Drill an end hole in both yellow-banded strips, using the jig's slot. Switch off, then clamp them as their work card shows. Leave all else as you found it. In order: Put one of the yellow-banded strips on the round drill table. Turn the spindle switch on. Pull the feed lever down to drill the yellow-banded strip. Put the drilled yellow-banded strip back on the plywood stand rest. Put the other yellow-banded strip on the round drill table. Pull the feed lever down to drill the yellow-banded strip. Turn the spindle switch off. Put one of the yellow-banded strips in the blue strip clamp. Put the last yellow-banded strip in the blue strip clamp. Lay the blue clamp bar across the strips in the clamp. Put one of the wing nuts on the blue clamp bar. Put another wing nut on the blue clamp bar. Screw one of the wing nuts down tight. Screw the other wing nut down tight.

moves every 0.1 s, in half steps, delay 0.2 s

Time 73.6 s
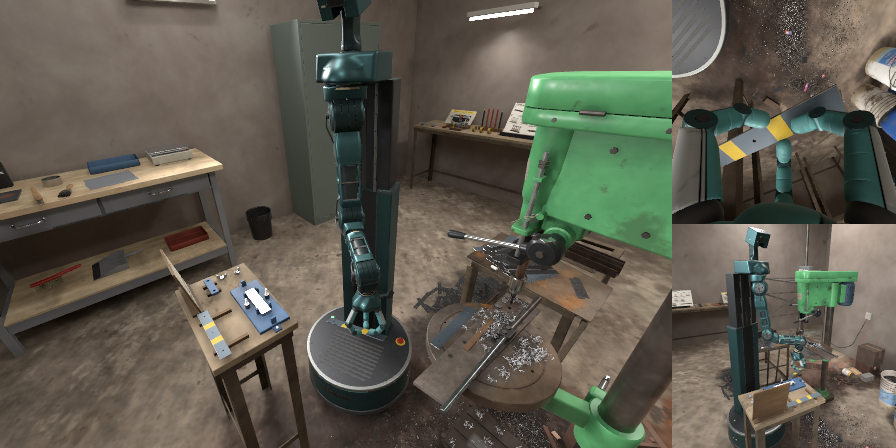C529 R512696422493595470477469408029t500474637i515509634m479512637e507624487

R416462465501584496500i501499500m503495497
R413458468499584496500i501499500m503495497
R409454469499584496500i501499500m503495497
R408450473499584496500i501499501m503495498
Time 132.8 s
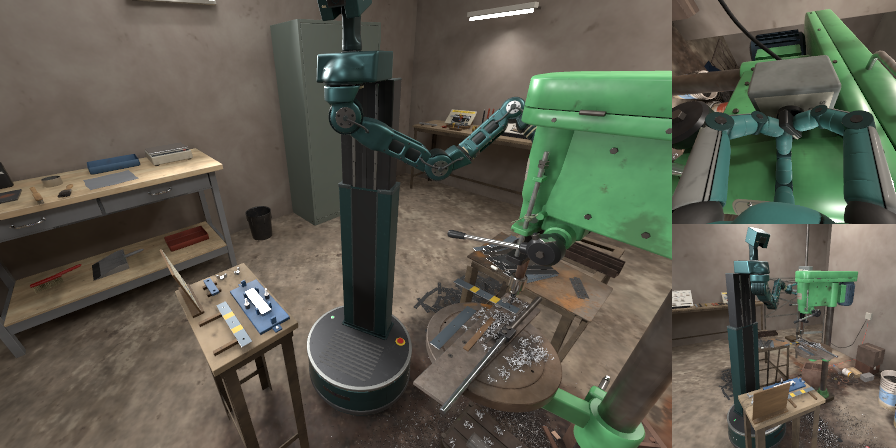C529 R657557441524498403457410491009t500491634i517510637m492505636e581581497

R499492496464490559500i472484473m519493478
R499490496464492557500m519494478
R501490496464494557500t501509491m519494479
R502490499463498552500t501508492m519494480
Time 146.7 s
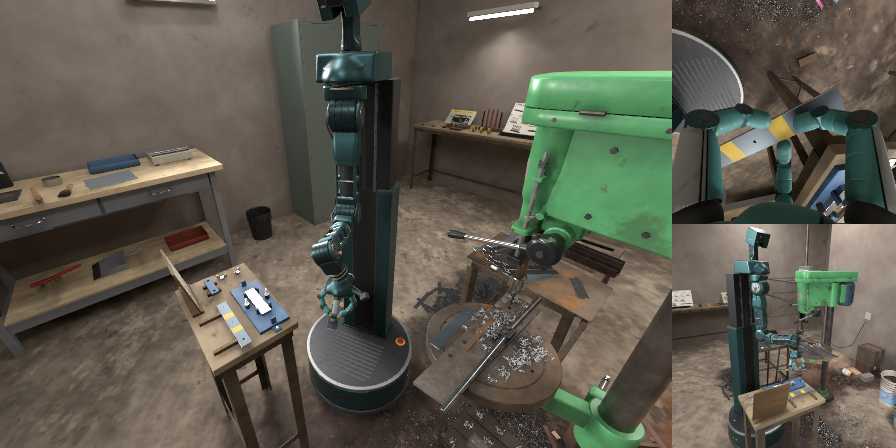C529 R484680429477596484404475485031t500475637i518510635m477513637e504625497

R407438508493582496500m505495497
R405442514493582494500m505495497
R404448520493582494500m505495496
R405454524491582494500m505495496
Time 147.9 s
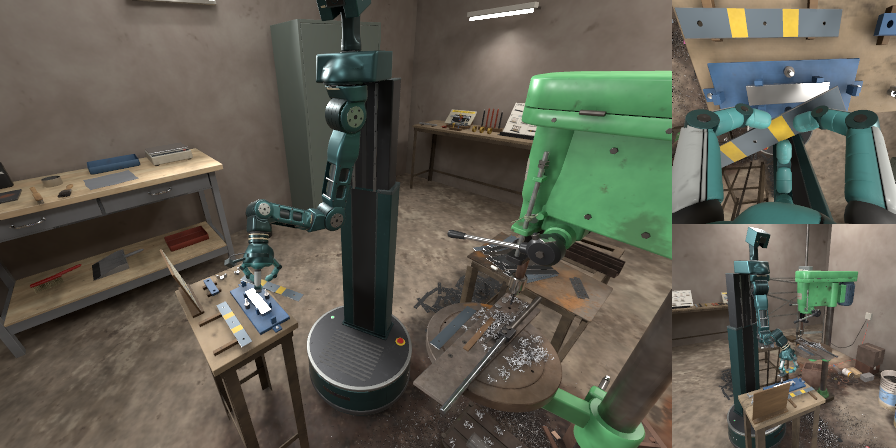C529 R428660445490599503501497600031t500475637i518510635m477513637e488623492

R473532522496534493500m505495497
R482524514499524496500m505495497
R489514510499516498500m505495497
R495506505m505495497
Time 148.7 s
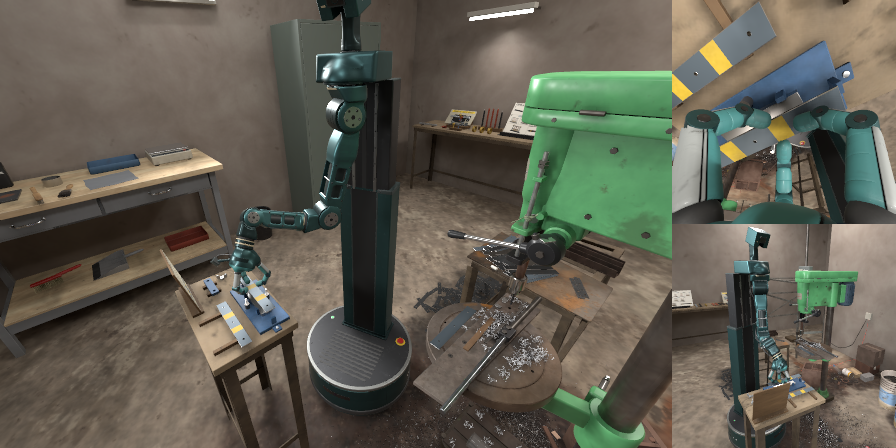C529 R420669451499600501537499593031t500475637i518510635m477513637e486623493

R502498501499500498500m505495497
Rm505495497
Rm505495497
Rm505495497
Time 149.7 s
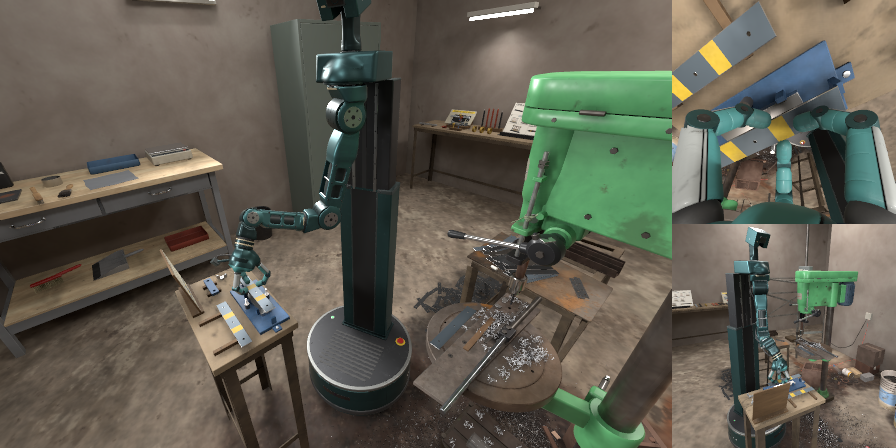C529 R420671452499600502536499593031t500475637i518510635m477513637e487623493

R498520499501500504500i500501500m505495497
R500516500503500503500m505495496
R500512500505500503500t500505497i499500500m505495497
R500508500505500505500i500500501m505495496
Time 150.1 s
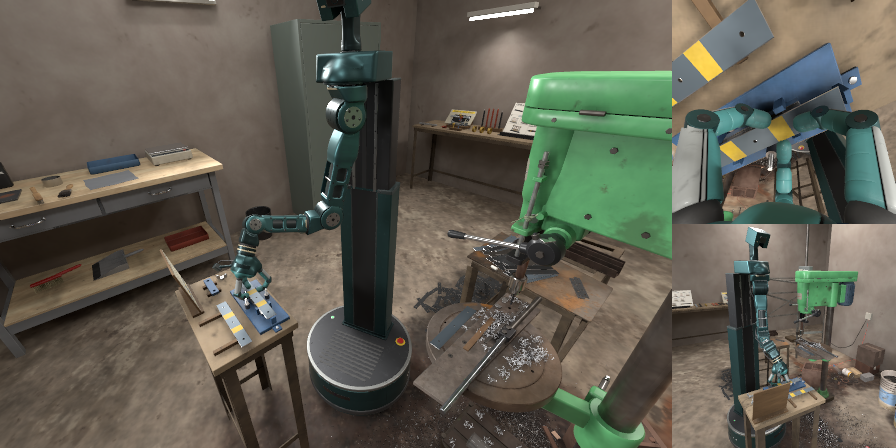C529 R419675452496600503536499593031t500475637i518510634m477513637e488623493

Ri499499500m505496497
Rm504496498
R500500500m504496497
Rm504496498
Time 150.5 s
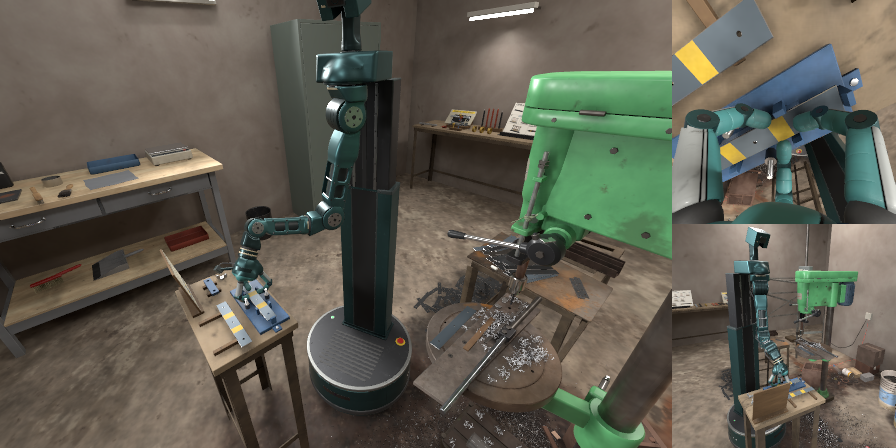C529 R419677452493600505536497593031t500475637i517510635m477513636e489623493

Rm504496498
Rm504496498
R500502500502500501500t500503498m503497499
Rt500501500m501499500
R500504500t500499500m499500500
Rt500498500i501501500m499501500
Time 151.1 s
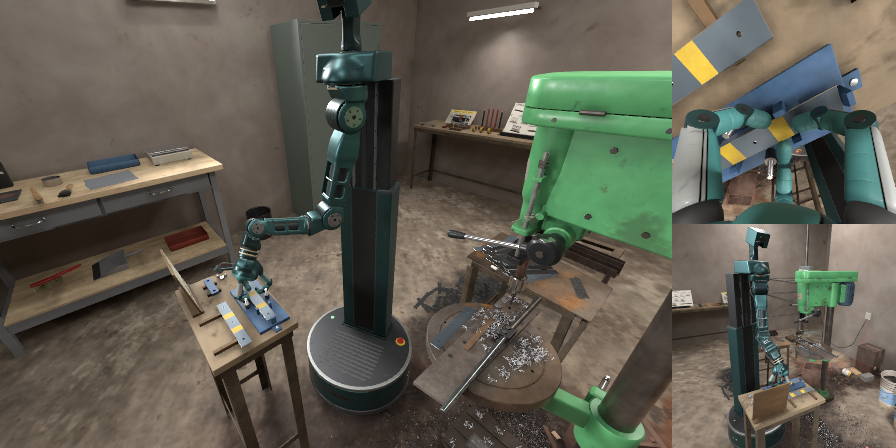C529 R419677452493600506536497593031t500475637i517510635m477513636e489623493

Rt500497500i502501500m498501500
Rt500497500i503502500m497502500
Rt500493501i507504501m494504503
Rt500495500i508505501m492505504
Ri507504501m491505505
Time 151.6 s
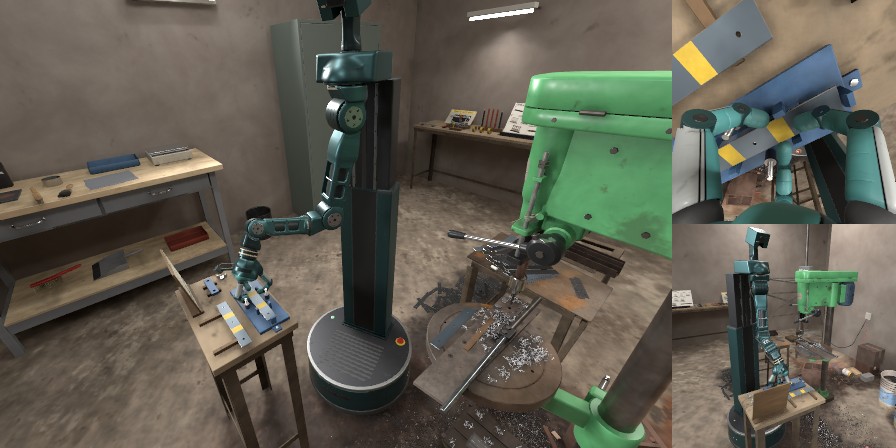C529 R419677452493600506536497593036t500471637i520512635m476514635e489623493

Rm491505505
Ri502501501m491505505
Ri501501501m498501501
Rm504498497
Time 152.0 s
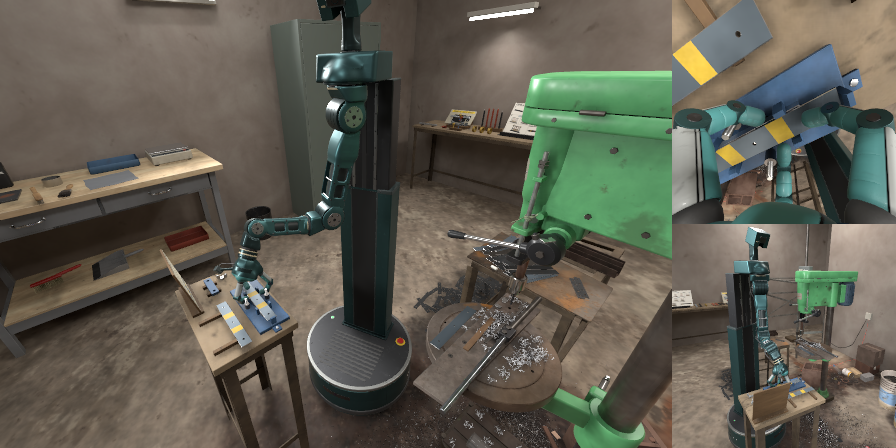C529 R419677452493600506536497593051t500468637i526515635m467519641e489623493

R500498500i502501501m505497496
R500484500
R500464500i502501501m502499499
R495434495i500500501
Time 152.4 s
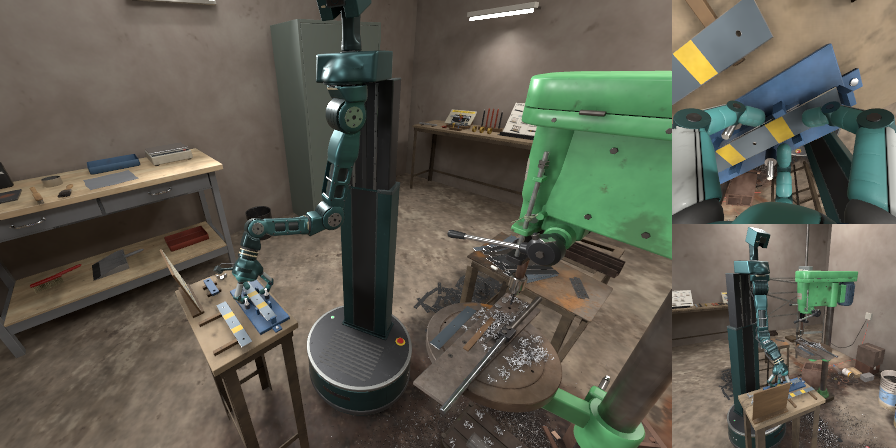C529 R419676452493600506536497593048t500468637i528516636m471517637e489623493

R488418482498500499500i499500500
R466436449
R444468417496500499500
R439502409499502498500
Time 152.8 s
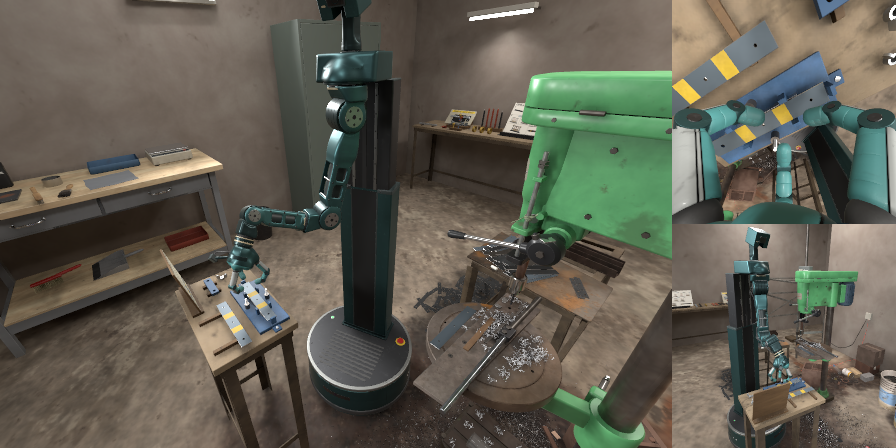C529 R416662447493600505536498593048t500468637i528516637m472516637e483621489

R451526421
R470536449502502499500
R488532474502502499500
R498520491
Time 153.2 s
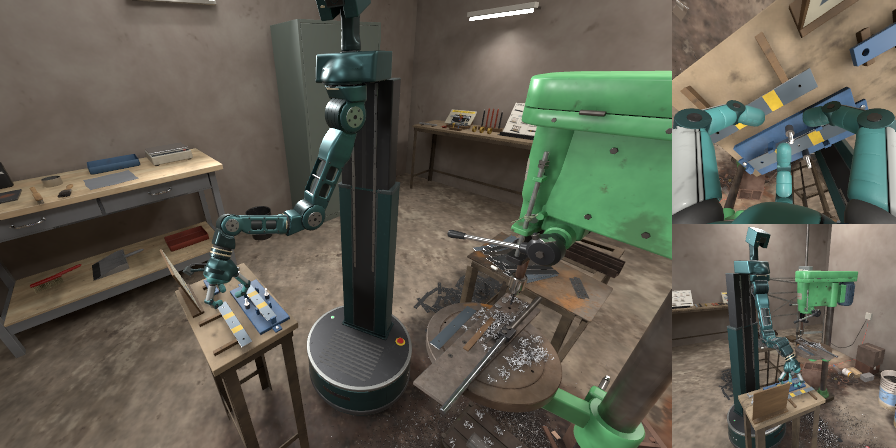C529 R405666430496600506538496593048t500468637i528516637m472516637e471615479

hold
hold
hold
hold
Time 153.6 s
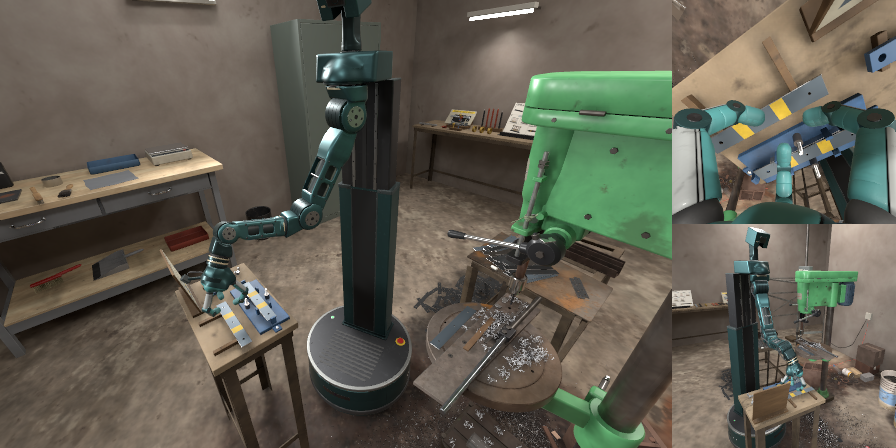C529 R405668430496600506538496593048t500468637i528516637m472516637e470614478

hold
hold
R499512502
R498528501
R498542501
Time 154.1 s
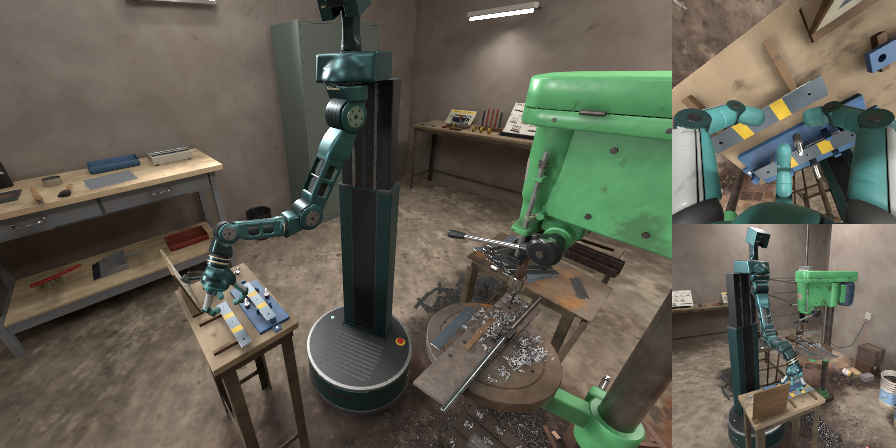C529 R405670430495600506538496593048t500468637i528516637m472516637e470614478

R498548501500498500500
R499542504
R499530504t500502500i497499500m502499500
R500516500t500508500i493496500m507496500
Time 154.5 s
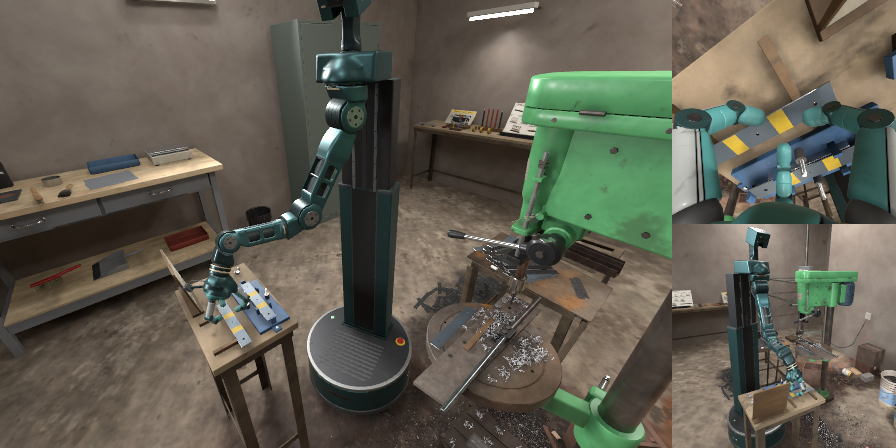C529 R405679430496600506537496593048t500468637i527516637m472516637e469614478

R500506500t500511500i489494500m510494500
R501504498t500506500m510494500
Rt500499499i496498500m500500499
Rt500500498i500500499m504498497
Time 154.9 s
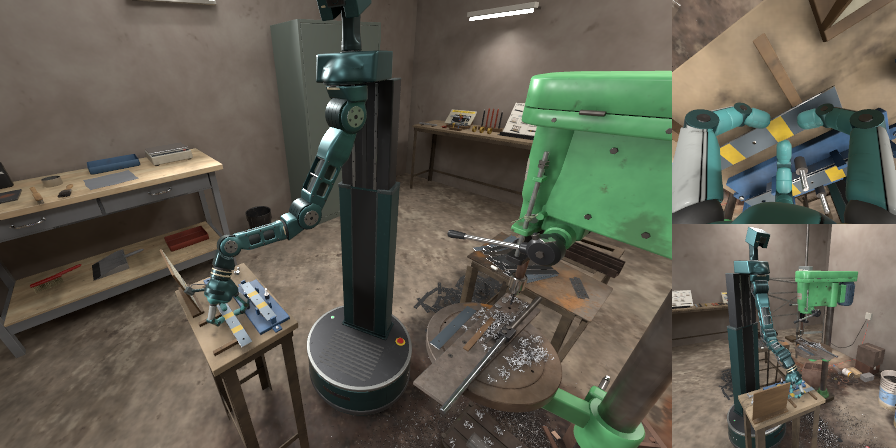C529 R404680430495600506537496593032t500475637i519511636m477513638e469614478

Rt500504497i499499498m506496496
Rt500504498m506496497
Ri499499500
Ri498499499m505496498
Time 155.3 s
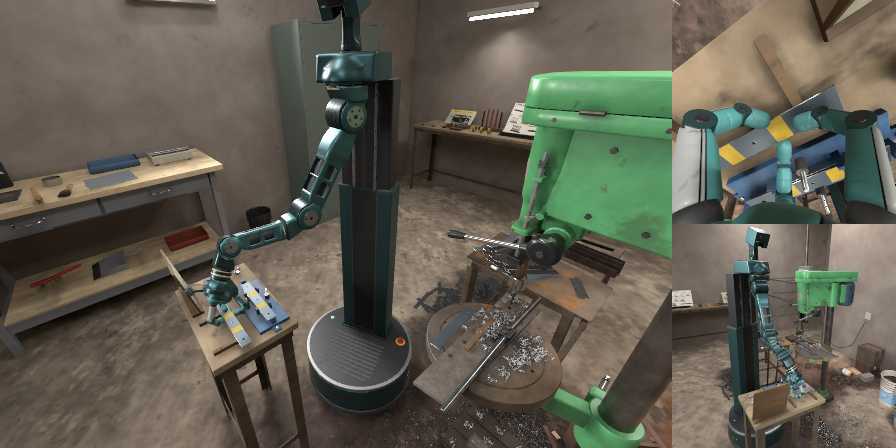C529 R404680430495600506537496593031t500474636i517510635m478513636e469614478

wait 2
R501490502
R501476502
R498458499
R501446498
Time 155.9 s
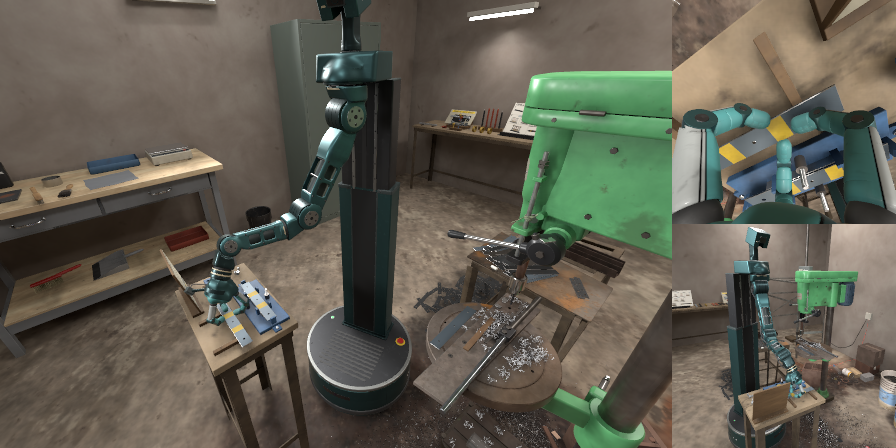C529 R405678430496600506537496593029t500474636i515509634m478513637e470614478

R500450500
R500464500
R500482500
hold
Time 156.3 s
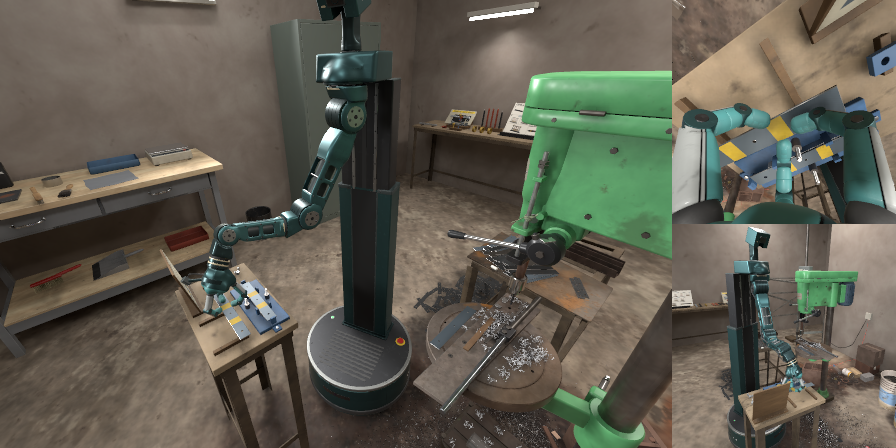C529 R405668430495600506537496593029t500474636i515509634m478513637e470614478

R500498500
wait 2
Ri501500500m504496497
R501492504i501500500m504496497
R505476514496500501500i501499500m504496497
R517470536494500500500i501499501m504496498
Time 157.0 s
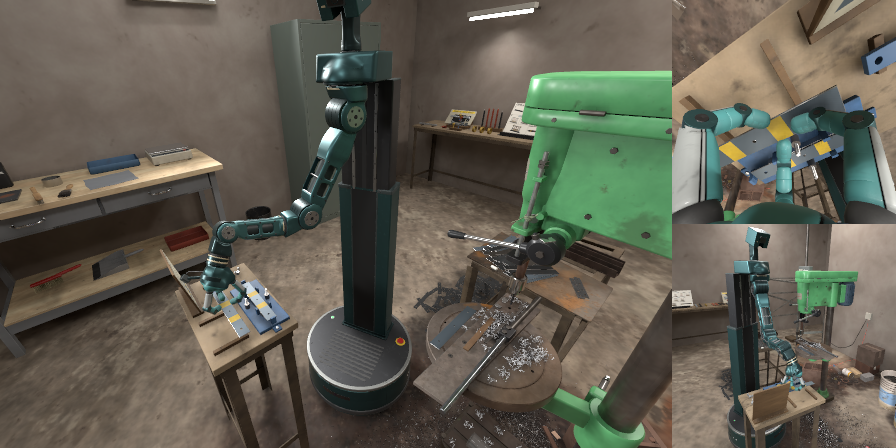C529 R405668430495600506537496593029t500474636i515509633m478513637e470614478

R532476565494500498500i501499501m504496497
R545492580495502495500i501499500m504496497
R554516579496502493500i501499500m504496497
R550528559498502491500i501499500m504496497
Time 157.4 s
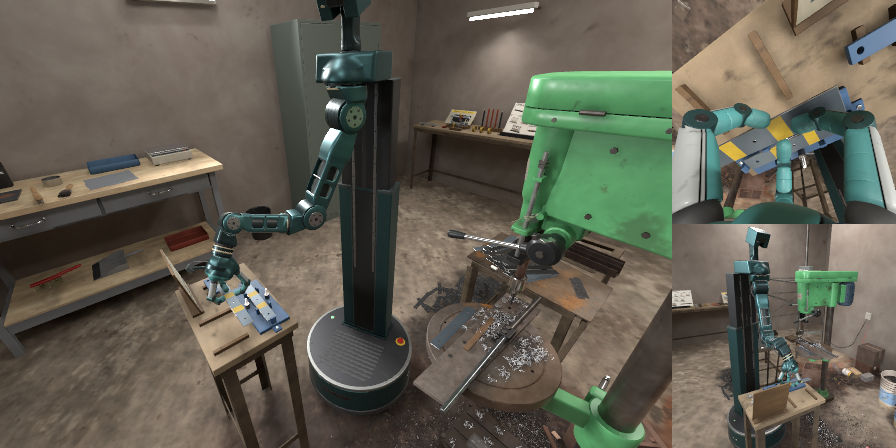C529 R409663440495600502537499593029t500474636i515509634m478513637e477619487

R539526539502500492500i501499500m504496497
R521516520i501499500m504496497
R508508508501500498500i501499501m504496497
Ri501499501m504496497
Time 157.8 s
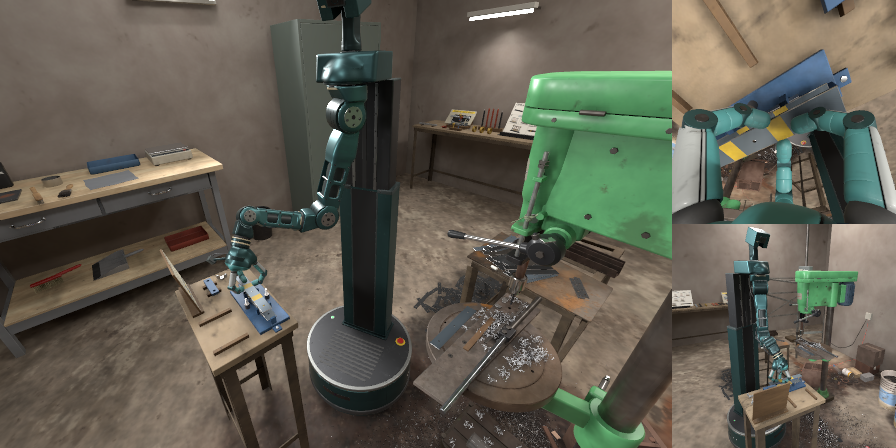C529 R419668452500600502538498593029t500474637i515509633m478513637e485622492

Ri501499501m504496497
Ri501499500m504496497
Ri501499500m504496497
Ri501499500m504496497
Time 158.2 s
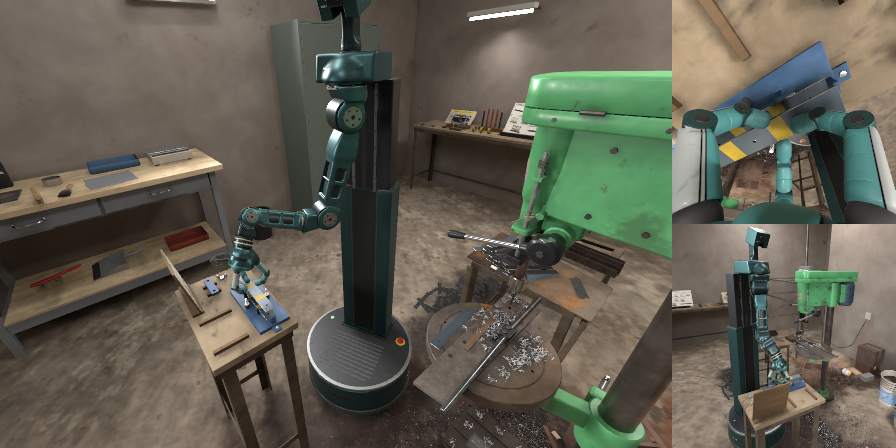C529 R419668452501600502538498593029t500474637i515509634m478513637e485622492

Ri501499500m504496497
Ri501499500m504496497
Ri501499500m504496497
Ri501499501m504496497
R502504501i501499501m504496497
R502516501498500499500i501499501m504496497
R502524501i501499500m504496497
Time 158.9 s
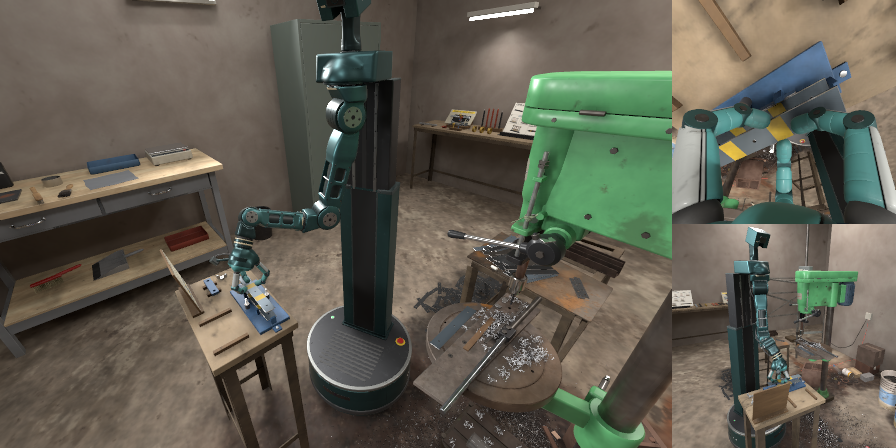C529 R419668452501600502538498593029t500474637i515509633m478513637e485622492

R502526501i501499500m504496497
R500524500i501498500m504496497
R500520500501500502500i501498500m504496497
R500512500503500503500i501498500m504496497
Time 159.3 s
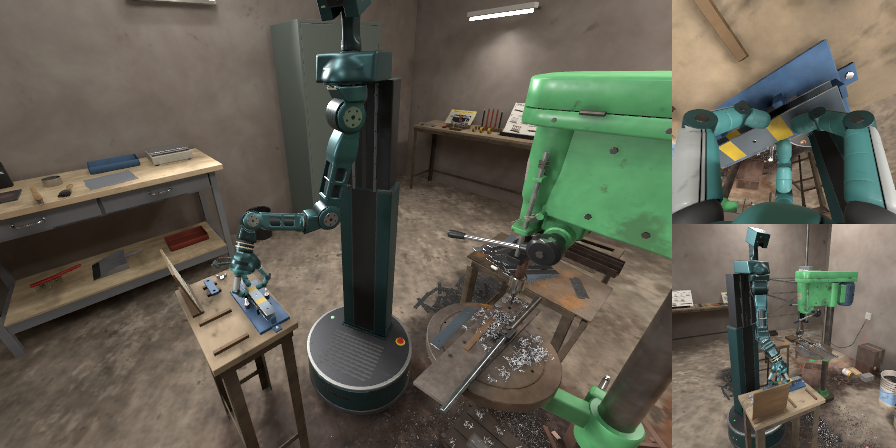C529 R420673452501600501538499593029t500474637i515509633m478513637e486623493

R502508501505500503500i501498500m504496497
R500502500505500505500i500500501m504495497
Rm504495497
R500500500m504495497
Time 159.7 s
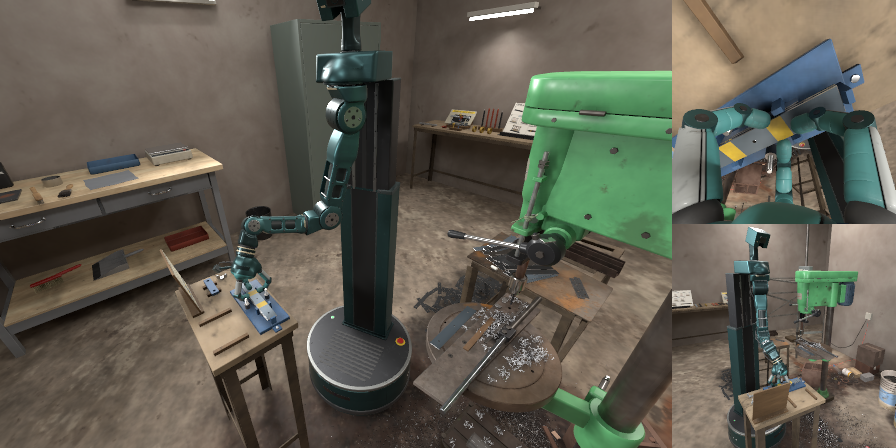C529 R419676452499600504538497592029t500474636i515509633m478513637e487623493

Rm504495497
Rm504495497
Rm504495497
Rm504495497
R500502500t500502499m502497499
Rt500499500m501500500
Ri501501500m499500500
R500504500t500498500i502501500m498501500
Rt500497500i503502500m497502500
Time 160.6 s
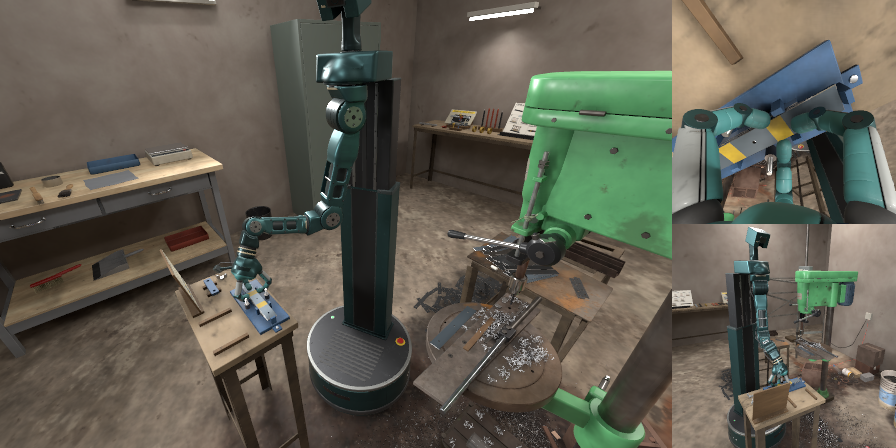C529 R419676452498600505538497592030t500473636i516509634m478513637e488623493

Rt500496500i503502500m496502500
Rt500492502i511506502m492505502
Rt500495500i512507502m492505502
Rt500498500i512507502m492504502
Rt500501500i510506503m499500500
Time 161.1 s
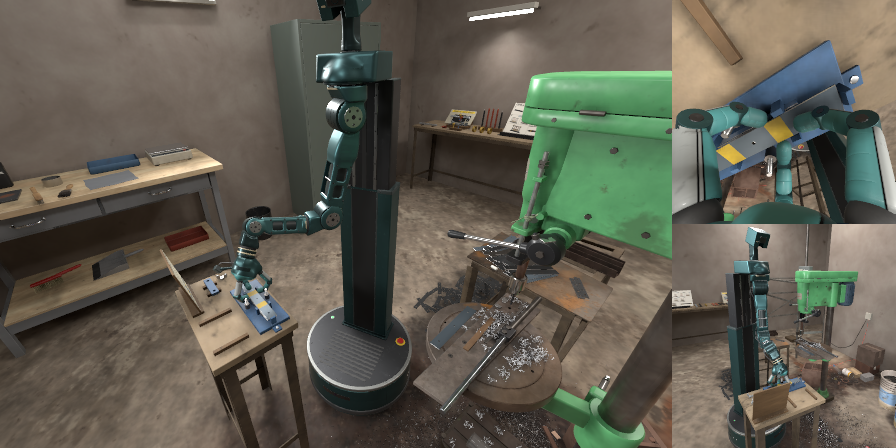C529 R419676452498600505538497592041t500468637i521512634m474515637e488623493

Ri508504503m502499499
Rt500501500
hold
R499494502t500499501i505503505m500500501
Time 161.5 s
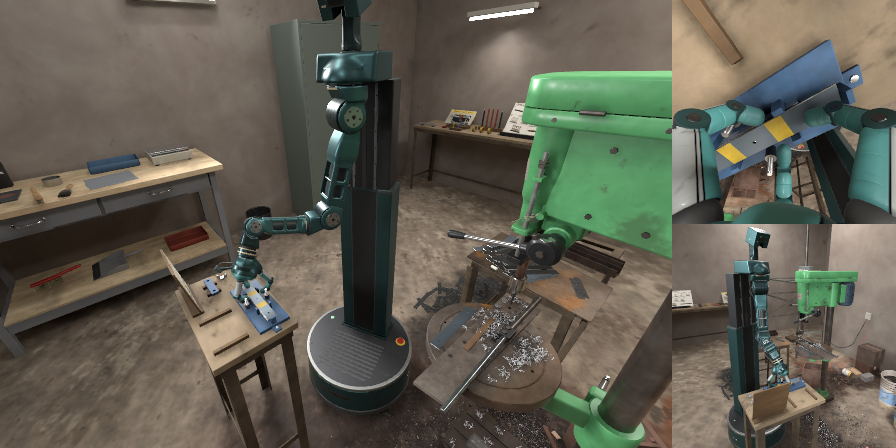C529 R419676452497600505538497593050t500467637i530517635m471517637e488623493

R499478502
R498454501501502498500i502501504
R491426502500504500500i496498500
R464432509498514499500i495497498
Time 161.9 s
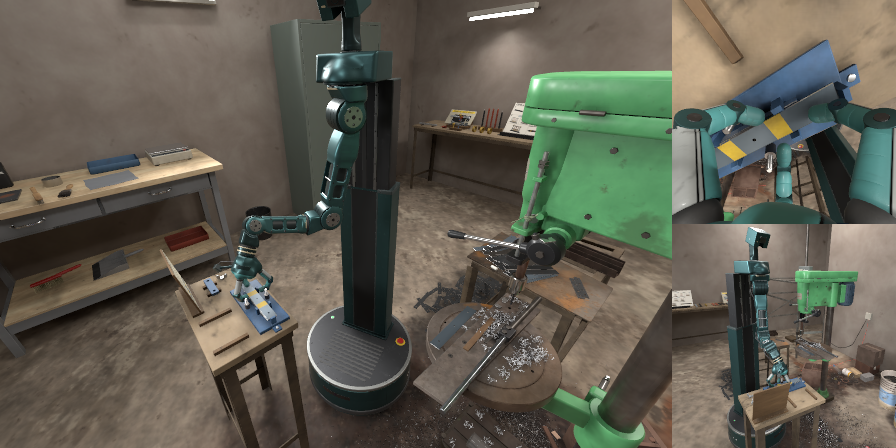C529 R419673452498600505538496592054t500467638i535520640m471517638e487623493

R424462521499530498500i495497498
R394490532497540497500
R382500537496544499500
R391502537496542499500
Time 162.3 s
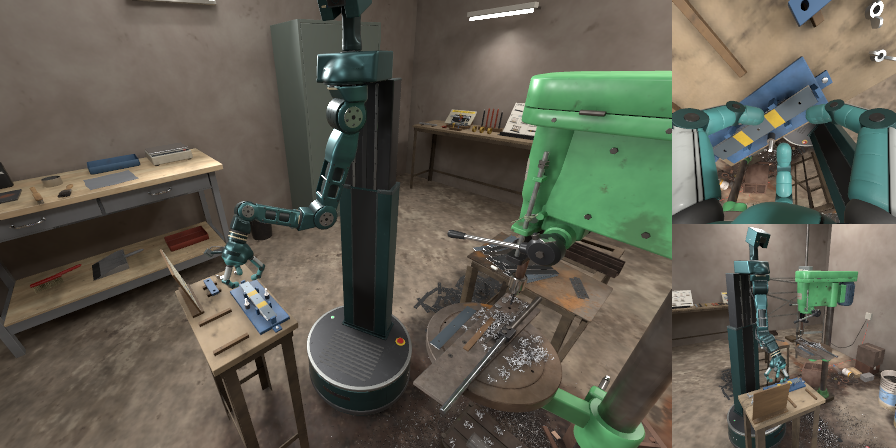C529 R408662455499600504552497586051t500467638i530517638m471517638e476619490

R406500535498538501500
R426500528497530503500
R449500520497520503500
R472500511498510501500
